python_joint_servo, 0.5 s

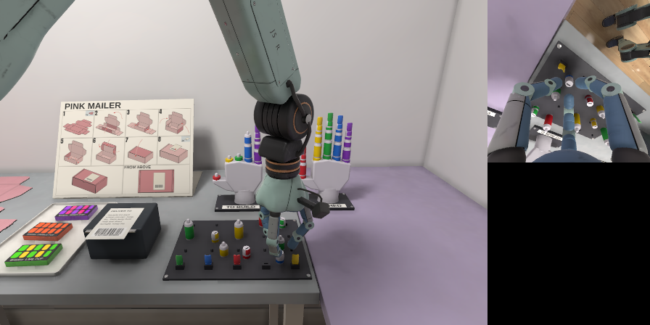R joints 11 30 114 4 27 -141, 420 -91 50, 0 0 -100, -59 81 0, 25, tips 0 -20 146, 18 10 146, -18 11 146. Torso joints 258. Base. Camera -16 -276 400, 80 48 -36, 51 -86 -3
arm.servo_j([0.201, 0.528, 1.983, 0.064, 0.478, -2.453])
arm.gripper.move(0.025)
arm.move_thumb(0.000, -0.020, 0.146)
arm.move_index(0.018, 0.010, 0.146)
arm.move_middle(-0.018, 0.011, 0.146)
torso.move(0.258)
base.move(0.000, 0.000, 0.000)

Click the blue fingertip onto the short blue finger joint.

arm.servo_j([0.199, 0.557, 1.980, 0.064, 0.450, -2.451])
arm.move_thumb(0.000, -0.021, 0.146)
